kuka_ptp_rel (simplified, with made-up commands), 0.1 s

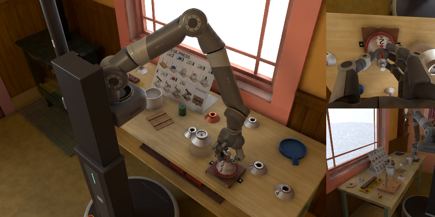R joints 40 54 -28 106 -125 -39 4, 297 -447 114, 0 4 -100, 2 100 4, 36, tips 0 -28 176, 30 22 177, 0 31 178, -30 21 177. Torso joints 885. Base. Camera -563 -915 1219, 54 55 -64, 68 -73 -5

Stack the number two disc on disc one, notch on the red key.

PTP_REL {A1 0.31, A2 0.85, A3 0.42, A4 -0.41, A5 0.38, A6 0.54, A7 -0.52}
GRIP(21.2)
